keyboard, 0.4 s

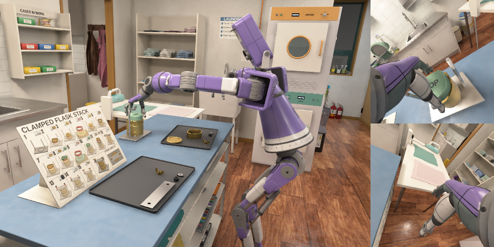R 281 368 2076, -2 100 -1, -68 -1 73, 96, tips 15 -9 124, 24 103 125, 6 103 125, -10 40 66. L -280 397 1527, -2 100 -2, 96 1 -28, 96, tips 15 9 124, 24 -101 126, 7 -102 126, -10 -40 65. Base. Camera 536, 1 28 96, 100 -4 0

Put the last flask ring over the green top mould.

L> d32 r31 s4
